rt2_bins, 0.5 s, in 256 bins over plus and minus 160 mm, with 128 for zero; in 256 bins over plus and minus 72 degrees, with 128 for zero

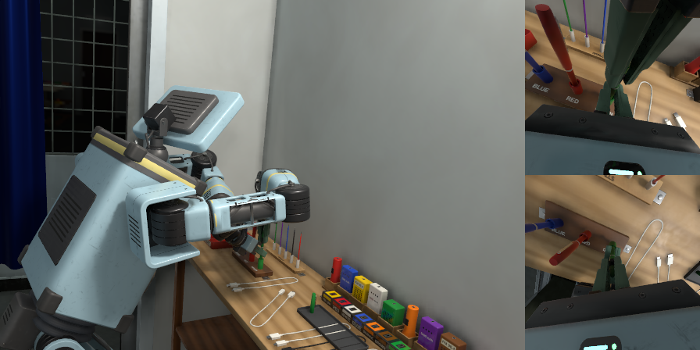R 517 -35 129, 0 0 -100, 47 -88 0, 9. L 518 -35 77, 82 4 -56, 5 -100 -1, 9. Base. Camera -399 -1254 678, 58 79 -21, 82 -57 9

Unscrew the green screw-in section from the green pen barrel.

0 129 128 128 128 127 164 198 128 128 128 128 128 128 255 128 128 128
